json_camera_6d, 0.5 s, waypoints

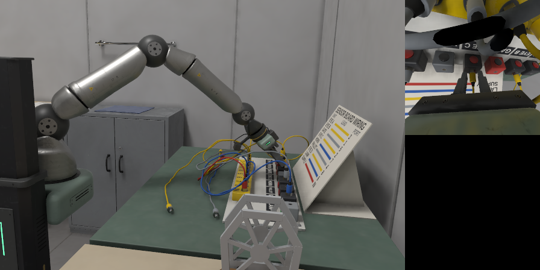R 277 94 1255, 62 74 26, -14 -22 97, 24. Base. Camera 413, 3 -98 -21
{"arm": {"position": [0.277, 0.094, 1.255], "rotation": [-0.773, 0.634, 0.030, -0.140, -0.217, 0.966], "gripper": 0.024}, "base": [0.000, 0.000, 0.000]}

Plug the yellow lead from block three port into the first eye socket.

{"arm": {"position": [0.209, -0.064, 1.178], "rotation": [-0.796, 0.443, -0.413, -0.535, -0.196, 0.822], "gripper": 0.024}, "base": [0.000, 0.000, 0.000]}
